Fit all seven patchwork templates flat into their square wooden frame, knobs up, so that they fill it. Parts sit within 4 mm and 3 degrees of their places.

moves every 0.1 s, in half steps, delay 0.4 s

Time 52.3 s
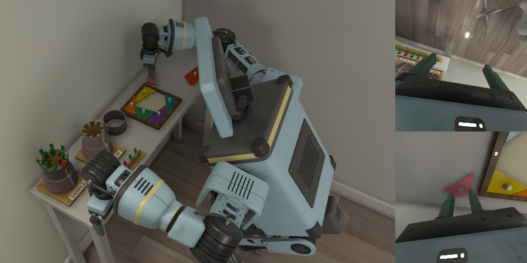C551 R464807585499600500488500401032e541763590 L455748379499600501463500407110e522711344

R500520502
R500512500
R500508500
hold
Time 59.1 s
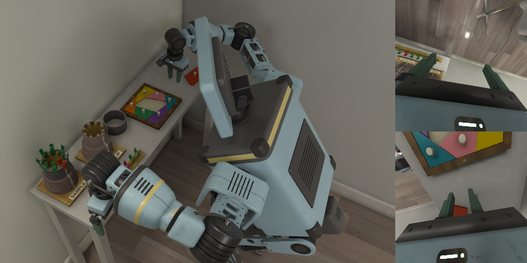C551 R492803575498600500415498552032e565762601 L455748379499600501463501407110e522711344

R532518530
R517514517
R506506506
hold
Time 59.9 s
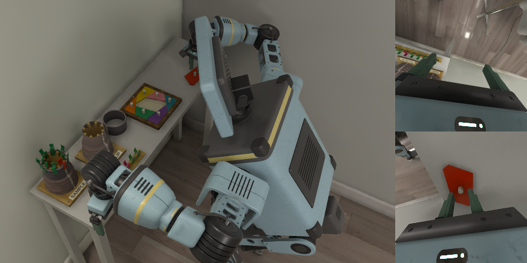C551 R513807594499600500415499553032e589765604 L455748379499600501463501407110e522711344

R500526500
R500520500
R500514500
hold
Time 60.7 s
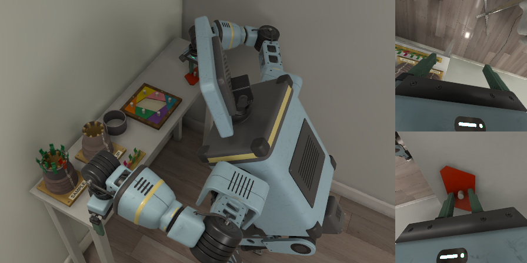C551 R513813594499600500415499553032e590766604 L455748379499600501463500407110e522711344

hold
hold
hold
hold
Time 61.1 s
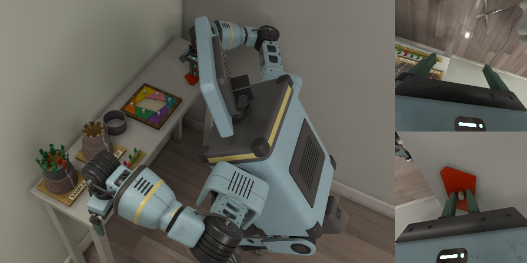C551 R513813594499600501415499553016e590767604 L455748379499600501463500407110e522711344

hold
R500490500
R500476500
R496456496500496500500
R490444491500490500500
R479452479500474500500
R466468464500458500500e456484500
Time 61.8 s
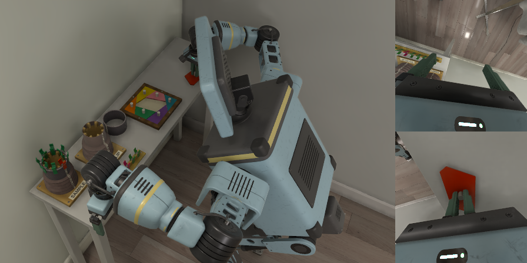C551 R513813594499600500415499553012e590766604 L455748379499600501463500407110e522711344

R449484447500442500500e442482497
R439494435500430500500
R434500428500422500500
R434502428500420500500
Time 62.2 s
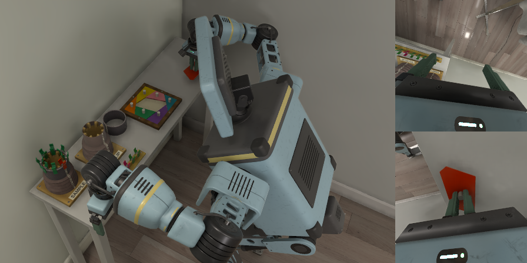C551 R511803591499600500410499544012e586764604 L455748379499600501463500407110e522711344

R434500428500420500500
R434500426500420500500
R432498426500420502500e418494467
R432498428500420502500e424488464
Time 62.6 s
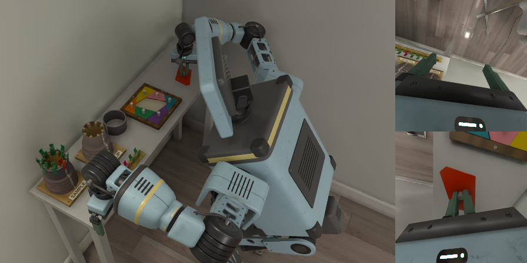C551 R498801578499600500400499494012e570762602 L455748379499600501463500407110e522711344

R436498430500420502500
R438500432500424500500
R447504441500436500500
R458510454500448500500
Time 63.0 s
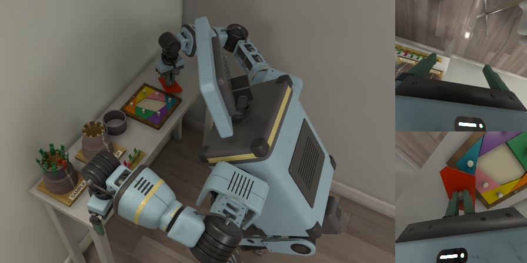C551 R484801562499600500422499438012e552761596 L455748379499600501463500407110e522711344

R473522473500468502500
R487532487500484502500
R496528496
R500520500
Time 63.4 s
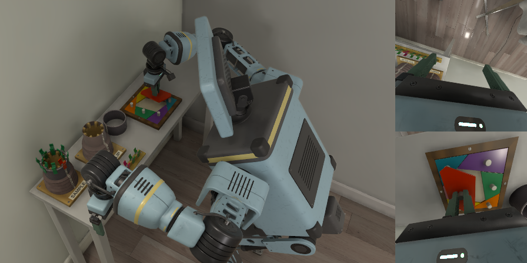C551 R470801547499600500467499406012e536761587 L454748379500600501463500407110e522711344

R502510500
hold
R500500500
hold
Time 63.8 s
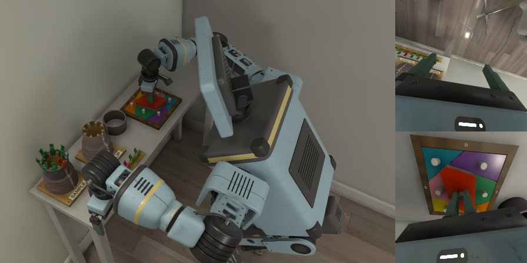C551 R466807543498600499483499401012e532764584 L455748379499600501463500407110e522711344

hold
R500502500
R498506500
R498510500e500498500
R500510500
R500506502
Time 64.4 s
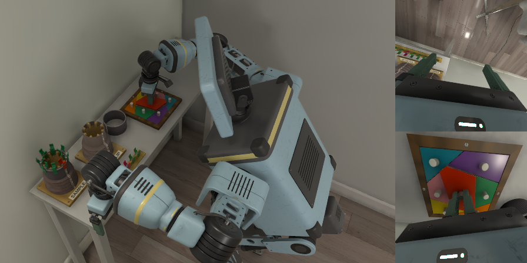C551 R466808543498600499483499402012e532765584 L455748379499600501463500407110e522711344

R500506500
R500504500
R500502500
hold
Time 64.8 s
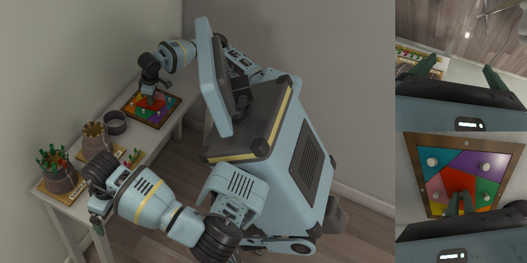C551 R466810543498600499483499402012e532765584 L455748379500600501463501407110e522711344

hold
R500502500500500500520
hold
hold
hold
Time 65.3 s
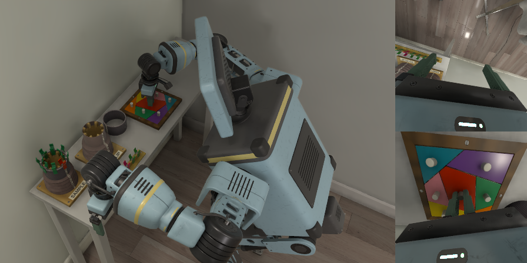C551 R466811543498600499483499402012e532765584 L455748379499600501463500407110e522711344

R500494500
R500484500
R502464500
R502440498
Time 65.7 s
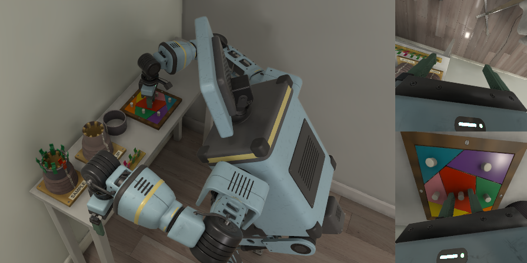C551 R466812543498600499483499402032e532765584 L455748379499600501463500407110e522711344

R510422495500500500528
R521412491e502454496
R531418488e512444501
R539434484e522446505 Le500500502
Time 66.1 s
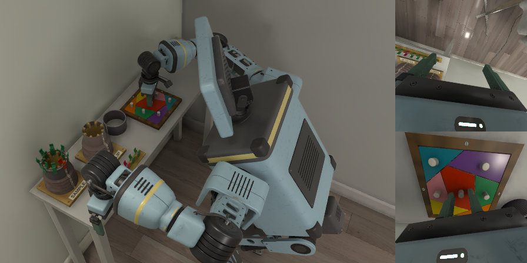C551 R466808543498600499483499402032e532764584 L455748379499600501463500407110e522711344

R537458486e520466507
R527480489e512484505
R514494495
hold
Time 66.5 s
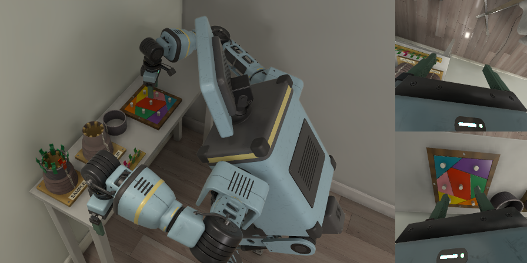C551 R470790541498600500483499401060e533754584 L455748379499600501463500407110e522711344

hold
hold
hold
hold
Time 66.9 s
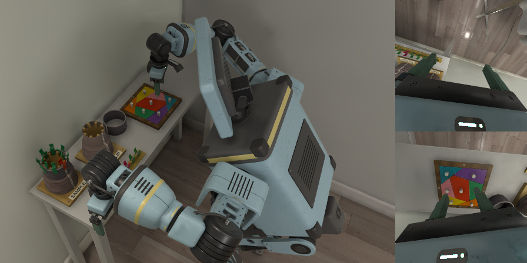C551 R477784539498600500483499402060e537749585 L455748379499600501463500407110e522711345

hold
hold
hold
hold
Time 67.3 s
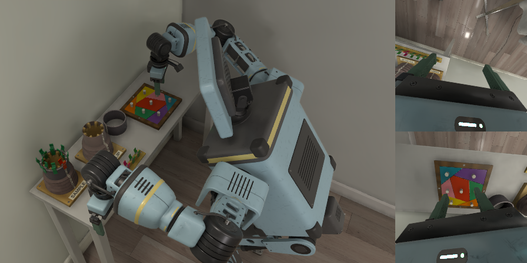C551 R477784539498600500483499402060e537749585 L455748379499600501463500407110e522711345

hold
hold
hold
hold
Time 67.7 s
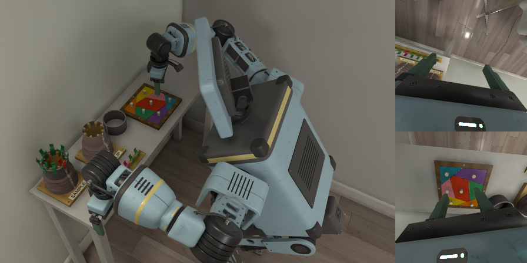C551 R477784539498600500483499402060e537749585 L455748379499600501463500407110e522711345

done
